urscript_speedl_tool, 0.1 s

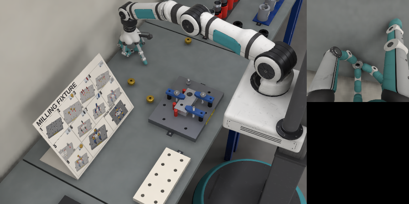R -142 1494 1607, 0 100 0, -93 1 -36, 20, tips 0 -18 132, 104 -34 137, 11 15 132, -10 14 132, -103 -33 138. Base. Camera 1497, -2 76 65, 100 2 0

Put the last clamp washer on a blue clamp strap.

speedl(in_tool([0.016, -0.006, -0.108, 0.00, 0.00, 0.00]), a=5)
rq_move(246)
set_thumb([0.000, 0.000, 0.000])
set_index([0.000, 0.000, 0.000])
set_middle([0.000, 0.000, 0.000])
set_ring([0.000, 0.000, 0.000])
set_little([0.016, 0.005, 0.011])
set_base([0.000, 0.000, 0.00])
